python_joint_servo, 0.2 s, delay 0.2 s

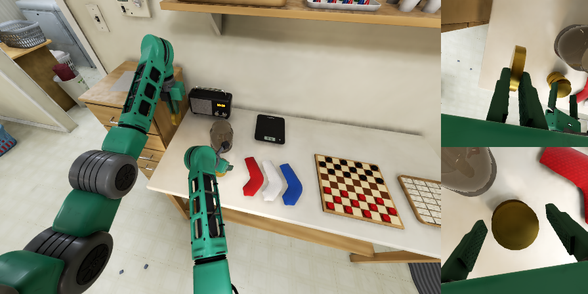R joints -51 44 19 29 135 80 21, 536 296 82, 53 10 -84, 20 -98 0, 92. L joints 31 30 63 21 118 150 -61, 515 545 244, 0 0 -100, 53 -85 0, 14. Torso joints 422. Base. Camera 255 50 697, 45 40 -80, 67 -74 0
right.servo_j([-0.892, 0.770, 0.338, 0.501, 2.361, 1.401, 0.362])
right.gripper.move(0.092)
left.servo_j([0.540, 0.521, 1.095, 0.369, 2.061, 2.617, -1.057])
left.gripper.move(0.014)
torso.move(0.422)
base.move(0.000, 0.000, 0.000)

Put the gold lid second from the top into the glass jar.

right.servo_j([-0.892, 0.776, 0.324, 0.497, 2.366, 1.381, 0.376])
left.gripper.move(0.000)
